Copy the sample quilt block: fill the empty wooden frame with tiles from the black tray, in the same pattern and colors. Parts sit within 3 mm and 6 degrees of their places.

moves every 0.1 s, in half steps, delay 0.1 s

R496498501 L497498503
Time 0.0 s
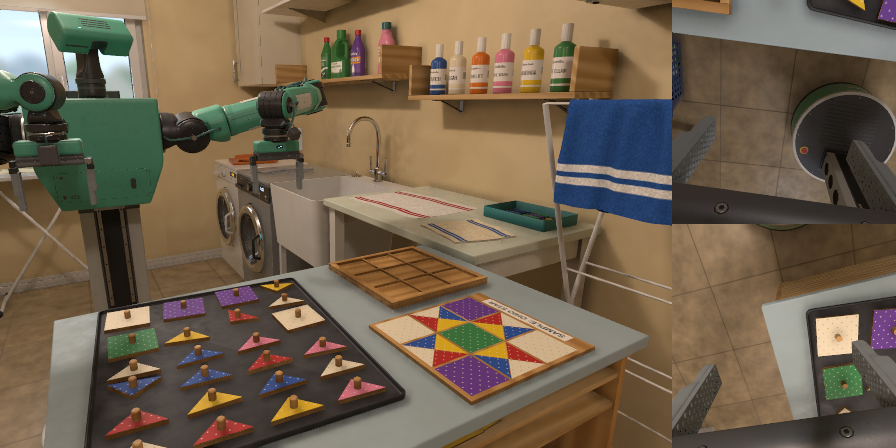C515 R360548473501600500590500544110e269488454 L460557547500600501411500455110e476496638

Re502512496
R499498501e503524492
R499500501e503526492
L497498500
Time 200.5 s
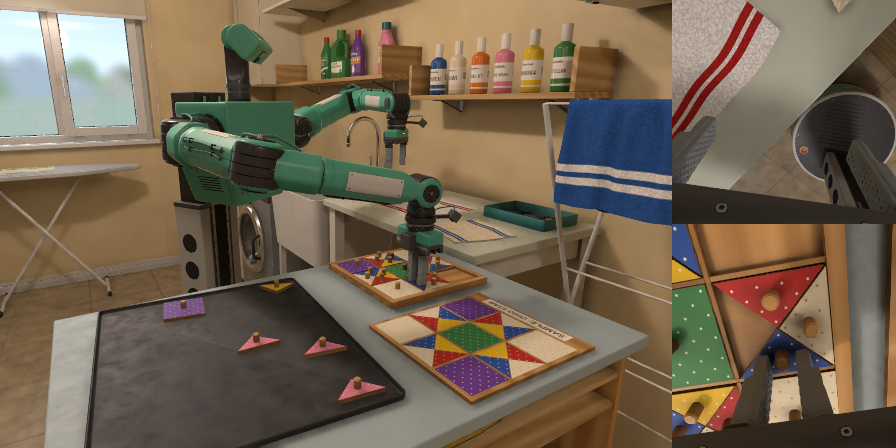C515 R546602502500600500550500413021e458529475 L552557656500600501451500413110e514498741

R489458499501496499510
R472458498501490499500
R446466500500480500500
R422470500500470500500e444478464
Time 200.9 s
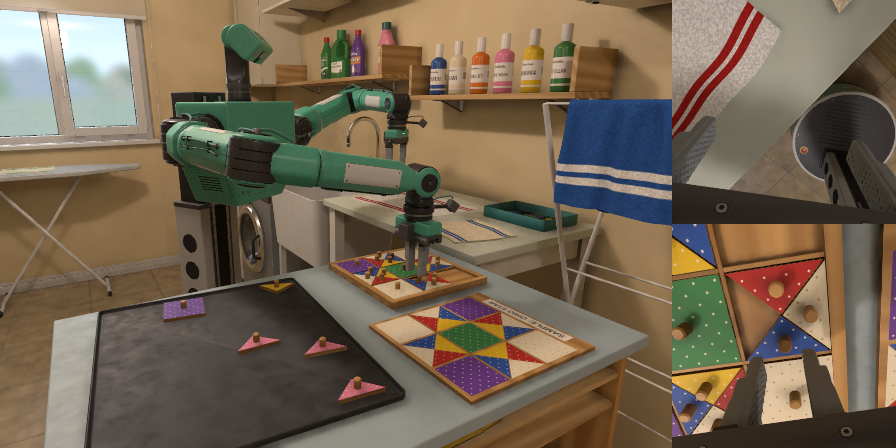C515 R544595502500600500553500415031e456525473 L552557656499600501451500413110e514498741

R398478500501460501500e425480454
R380484500501452501500e408484451
R368492499501448501500
R365494502501446501500
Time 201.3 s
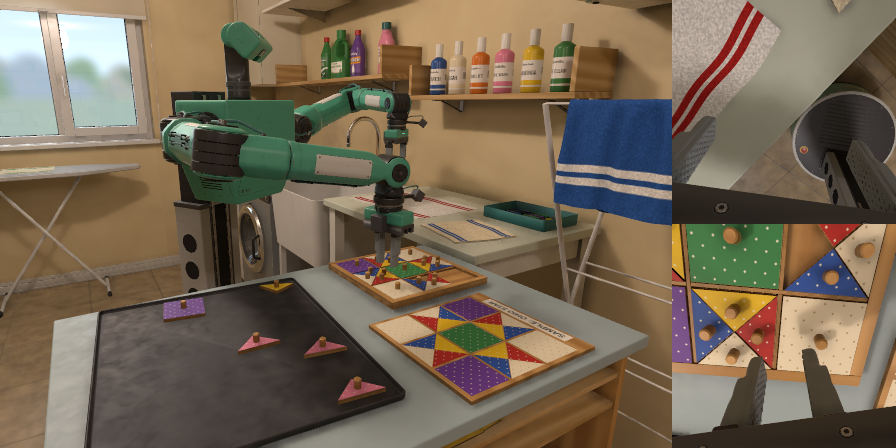C515 R525590502501600500574499432031e440521464 L552557656499600501451500413110e514497741

R362498502501444501500
R364500500501444501500
R364502500501446501500
R365506502501446501500e386500486
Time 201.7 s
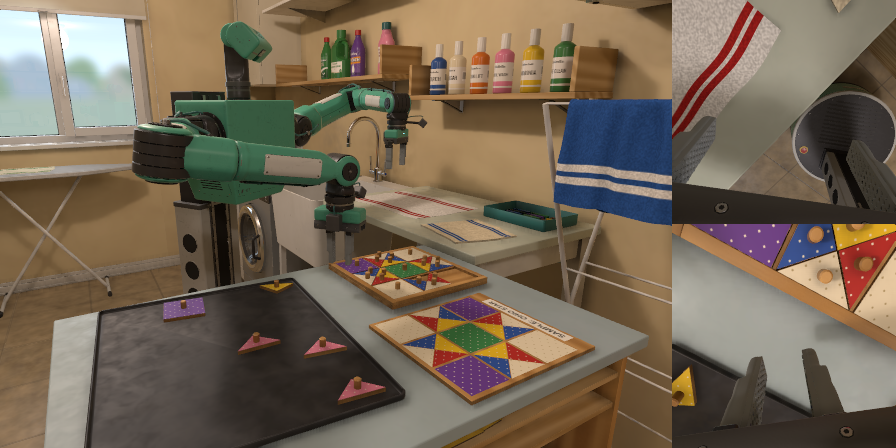C515 R497590502501600500594499466031e417521456 L552557656499600501451500413110e514497741

R371510502501450501500e386502492
R387514502501454501500e398506500
R408520502500464503500
R436526500500474503500
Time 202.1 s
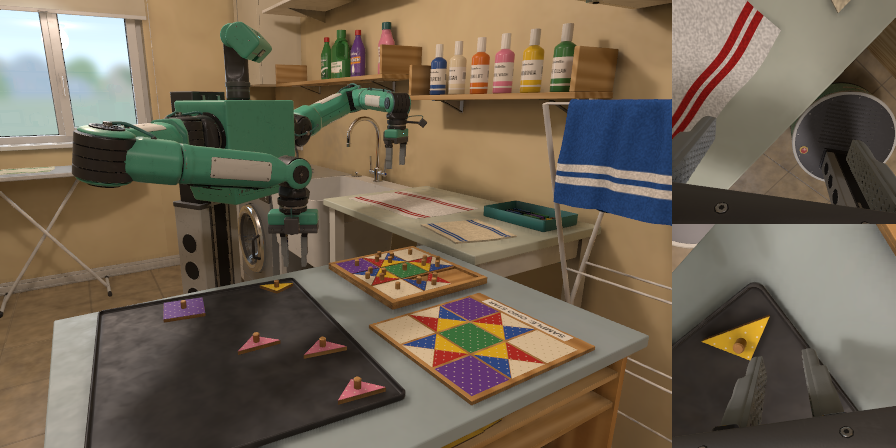C515 R472592502501600500600499501031e393521453 L552557656500600501451500413110e514497741

R460524500501484501500
R482520500
R493514501
hold
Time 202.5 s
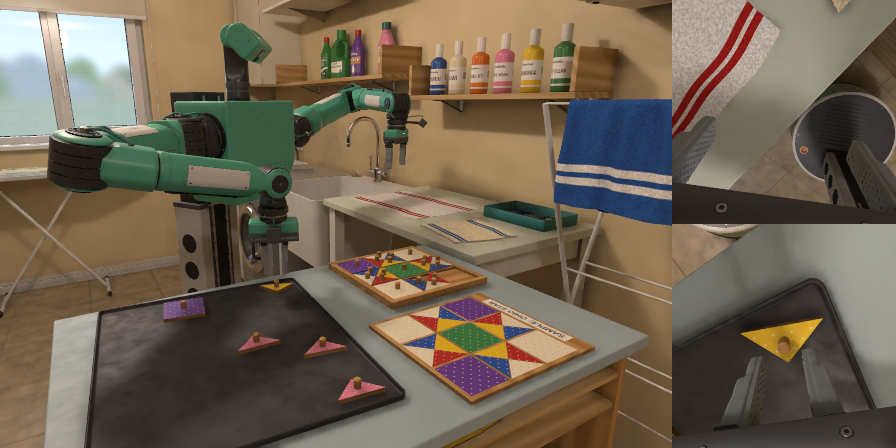C515 R462597502500600500599500515031e384524454 L552557656500600501451500413110e514497741

hold
hold
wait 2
R500500503
hold
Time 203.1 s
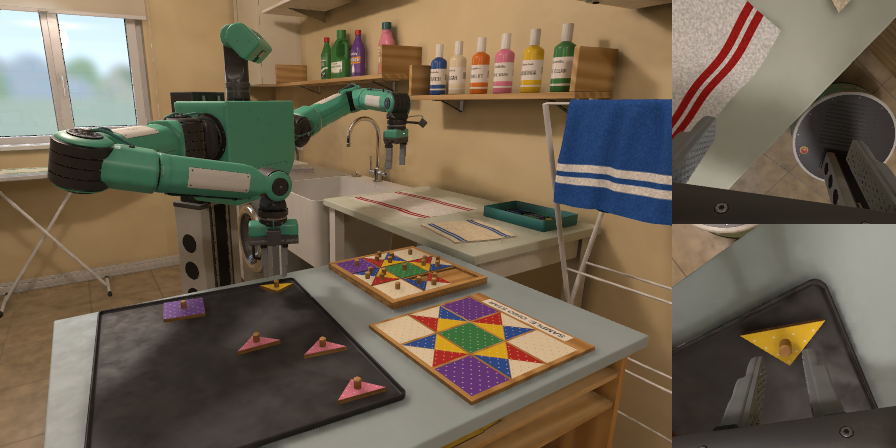C515 R462598502500600500599500514031e384524454 L552557656500600501451500413110e514497741

hold
hold
R497514500
R499530499
R499532501
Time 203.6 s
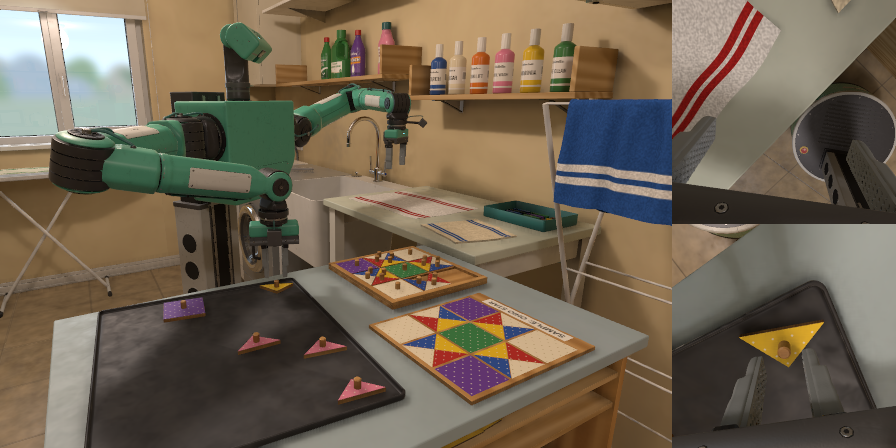C515 R463599502500600500599500514031e385524454 L552557656500600501451500413110e514497741

R499522501500500500469
hold
hold
hold
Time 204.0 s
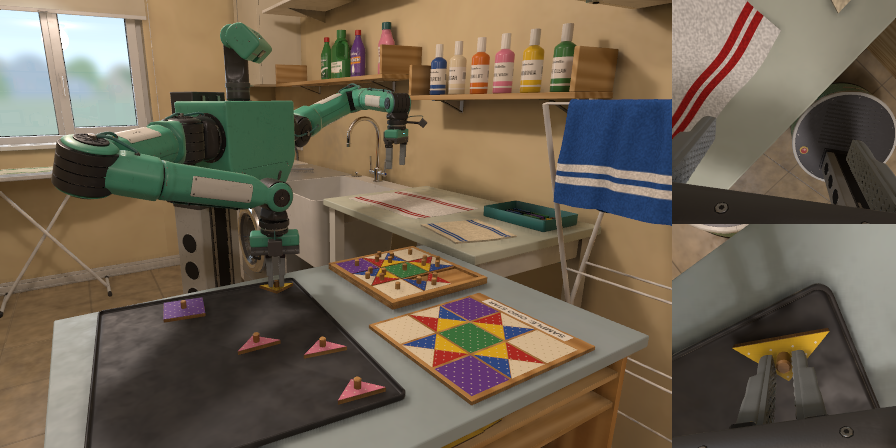C515 R463604502500600500599500514011e386526454 L552557656500600501451500413110e514497741

R500496500
R500474500
R503450500
R515442502500498500500
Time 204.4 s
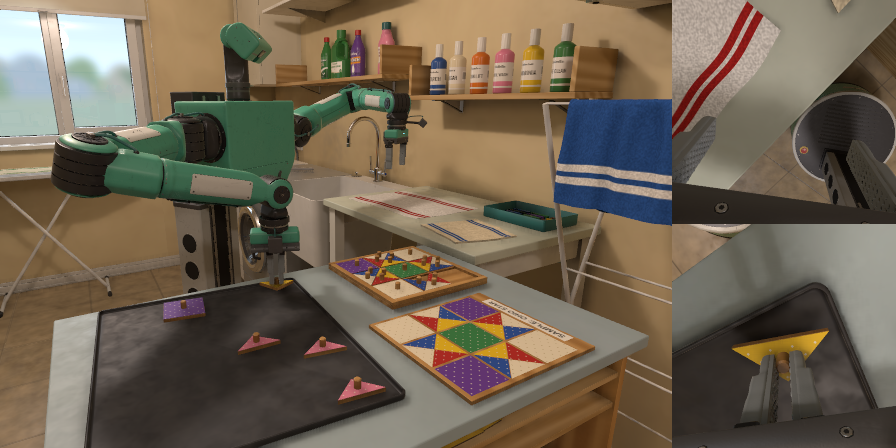C515 R463601502500600500599500514011e386526454 L552557656500600501451500413110e514497741

R535448503500494500500e537476497 Le501496499
R563460505500492500500
R589468507500490500500
R611480511500486500500
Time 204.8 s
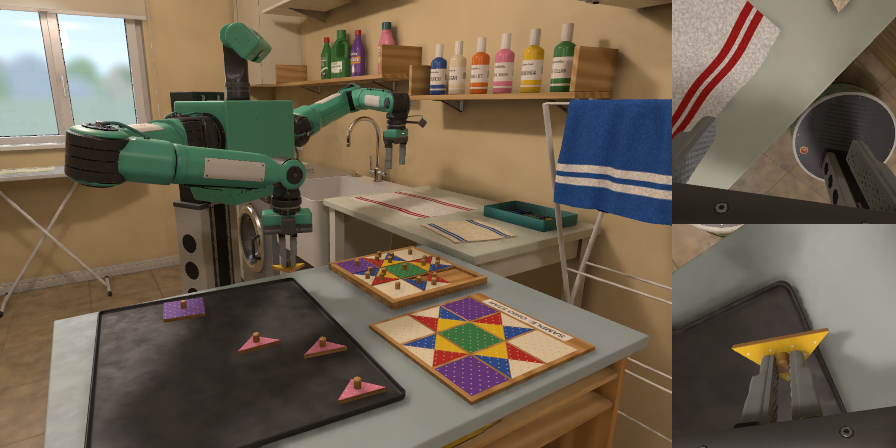C515 R473591503500600500598500519011e393521453 L552557656500600501451500413110e514497741

R628486512499484499500
R635492514499484499500e631490520
R635494514499484499500e629490530
R635498514499484499500
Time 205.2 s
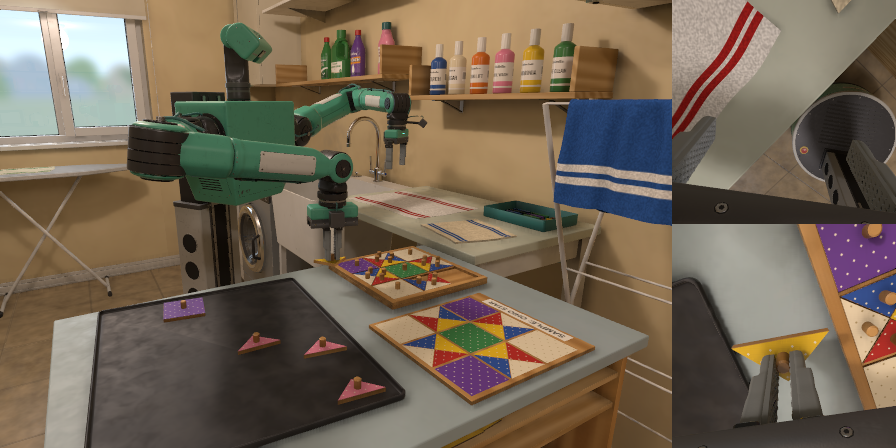C515 R500589505499600500596501529011e418519456 L552557656500600501451500413110e514497741

R637500512500484497500
R635504511500484497500
R633508511500484497500
R621512510499486499500
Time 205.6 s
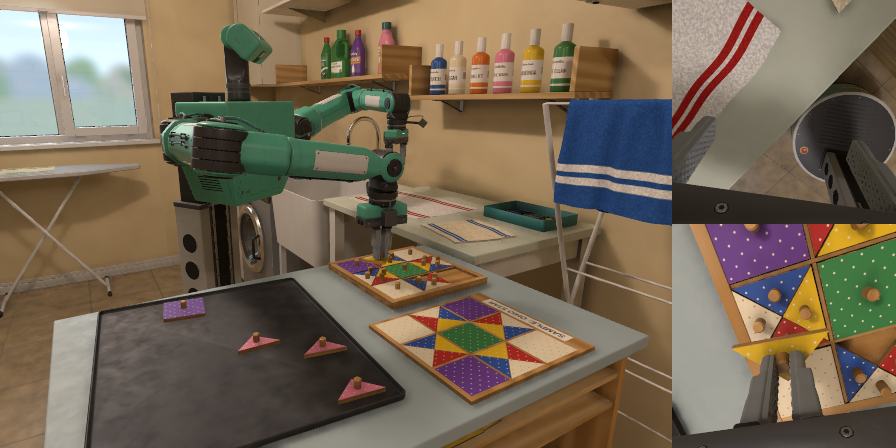C515 R528589508499600501592501540011e443520465 L552557656500600501451500413110e514498741

R603514507497488497500
R573518504499490496500
R549520502500492497500
R523518499
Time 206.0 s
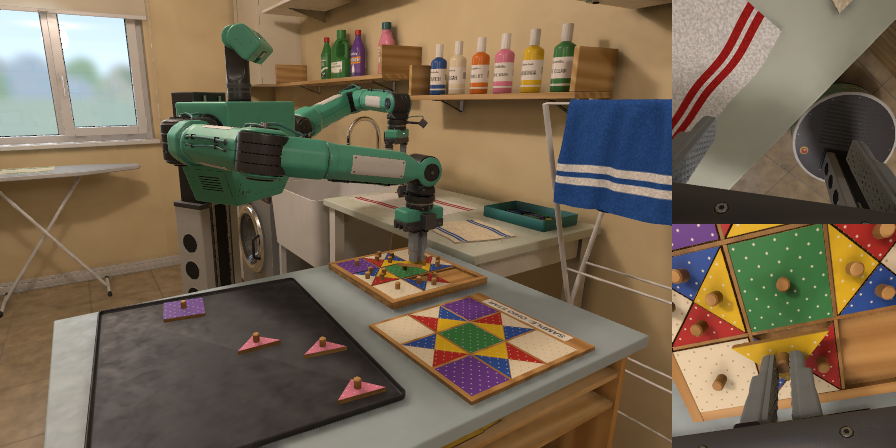C515 R548592511500600500588500548011e461524477 L552557656500600501451500413110e514498741

R506514498
hold
hold
hold
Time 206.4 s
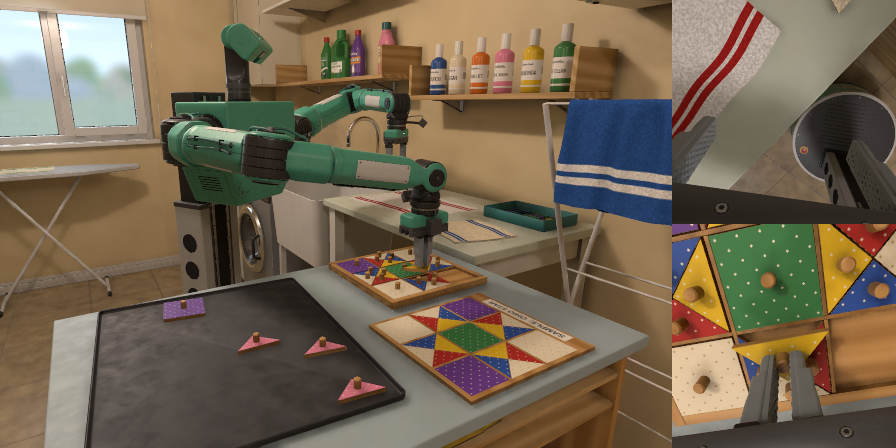C515 R550595510500600500587500549011e463526479 L552557656500600501451500413110e514498741

hold
hold
hold
R496498498
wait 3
R496516498
R494530500499502499500
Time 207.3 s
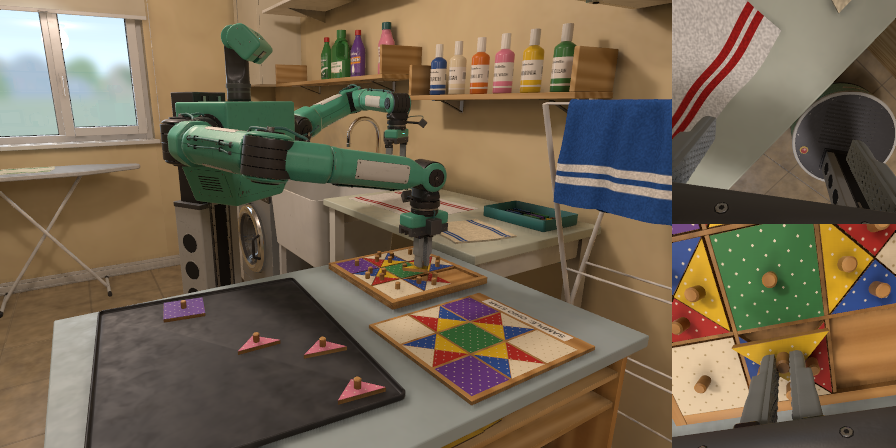C515 R550595510500600500587500549011e463526479 L552557656500600501451500413110e514498741

R494530500
R497516500
R499508499
R500502497
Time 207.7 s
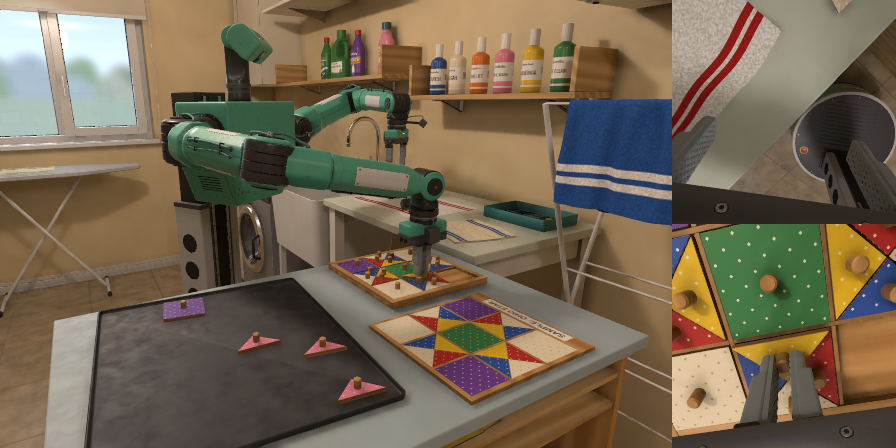C515 R550600510500600500588500548011e463528479 L552557656500600501451500413110e514498741

R500502497e504500504
R499504499e508498506
R497504500
R496504501
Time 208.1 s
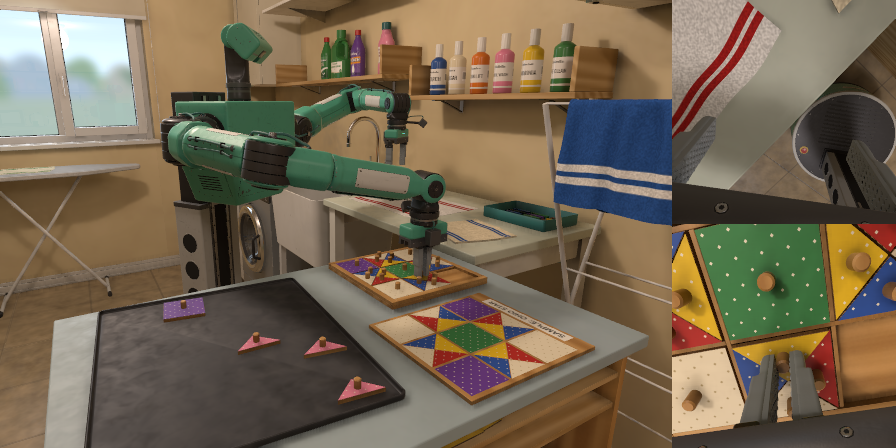C515 R550601510500600500588500548011e463528479 L552557656500600501451500413110e514497741

hold
hold
hold
R497500500501500501510
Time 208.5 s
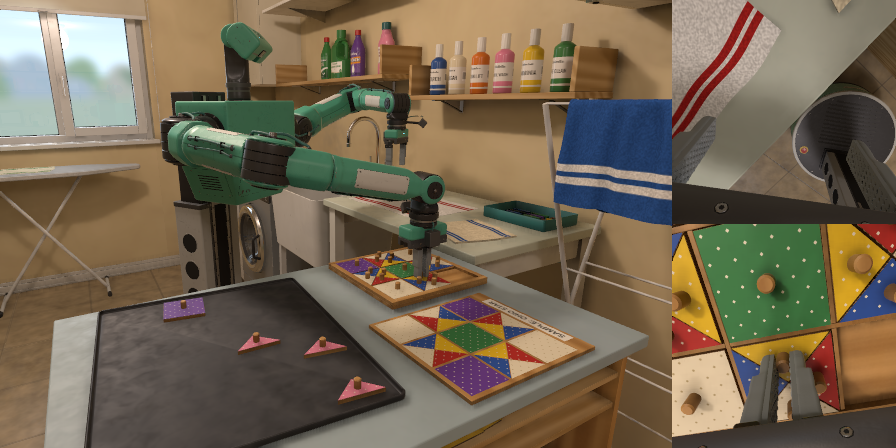C515 R550602510501600500588500548011e463528479 L552557656500600501451500413110e514497741

hold
hold
hold
R497488497
R497470497
